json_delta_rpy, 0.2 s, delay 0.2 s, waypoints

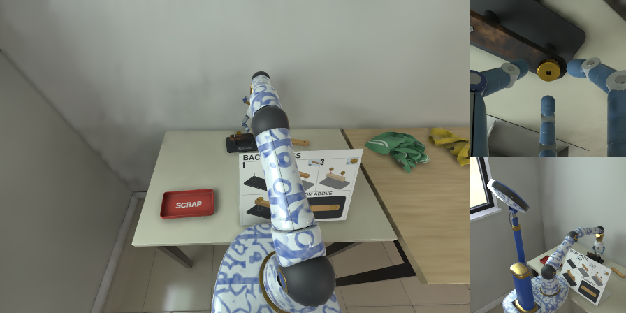R 681 42 964, 0 1 -100, 7 -100 -1, 48, tips 0 -32 147, 28 16 146, -28 16 147. Base. Head -1 52. Camera 16 150 1596, 62 -1 -79, -1 -100 0

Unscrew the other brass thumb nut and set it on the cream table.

{"arm": {"position": {"x": -0.1, "y": 0.3, "z": -0.1}, "rotation": {"roll": 0.0, "pitch": -0.1, "yaw": 0.0}, "grip": 0.33, "thumb": {"thumb_x": 0.0, "thumb_y": -0.1, "thumb_z": 0.0}, "index": {"index_x": -0.2, "index_y": -0.2, "index_z": -0.1}, "middle": {"middle_x": -0.2, "middle_y": -0.7, "middle_z": 0.0}}, "head": {"pan": -0.1, "tilt": -0.1}}
